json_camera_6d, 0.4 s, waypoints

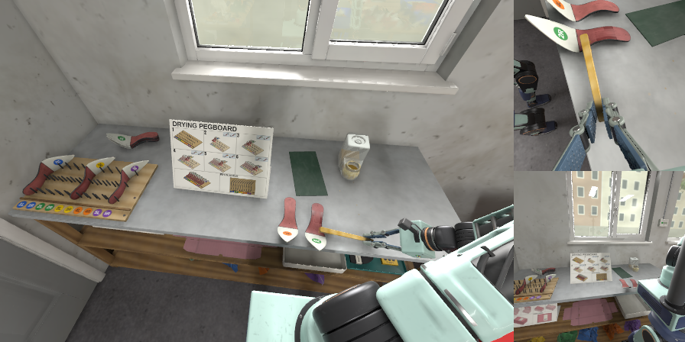R 404 246 751, -46 28 84, 23 -88 42, 13. Base. Head 6 49. Camera 762, 0 -66 -75
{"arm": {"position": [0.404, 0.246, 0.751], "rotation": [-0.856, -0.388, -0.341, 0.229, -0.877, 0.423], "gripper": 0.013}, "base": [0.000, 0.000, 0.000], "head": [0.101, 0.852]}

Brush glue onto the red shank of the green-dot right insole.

{"arm": {"position": [0.352, 0.236, 0.760], "rotation": [-0.863, -0.386, -0.326, 0.233, -0.876, 0.422], "gripper": 0.009}, "base": [0.000, 0.000, 0.000], "head": [0.098, 0.850]}
